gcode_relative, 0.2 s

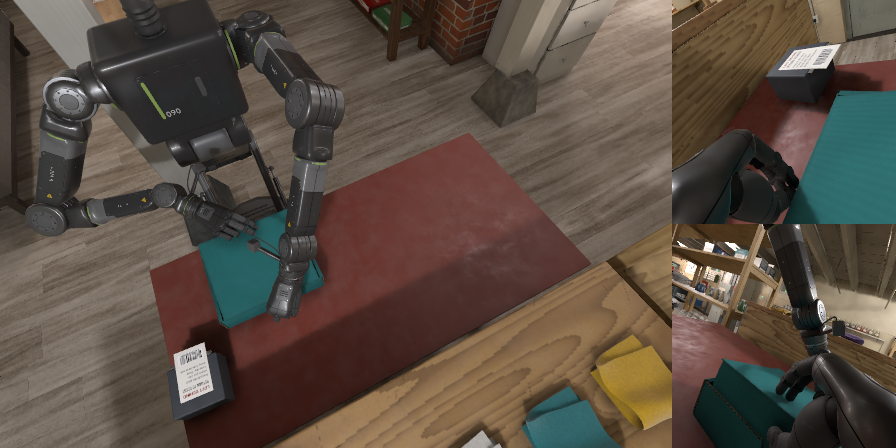R 324 9 102, 32 53 -78, 74 37 56, 36, tips 13 24 123, 24 75 125, 6 76 126, -10 40 66, -21 39 59. L 557 6 48, -11 -13 -99, -76 64 0, 0, tips 15 -42 123, 24 -50 125, 6 -50 125, -10 -41 60, -21 -40 55. Base. Camera 853 83 932, -45 16 -88, 42 91 -5

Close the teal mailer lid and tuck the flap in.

T1 G91 G1 X-3.4 Y0.0 Z0.7 A0.0 B0.0 C0.0 S30.4
T1 M100 (middle) 0.1 -0.9 0.0
T2 M100 (thumb) -0.2 -0.9 -0.7
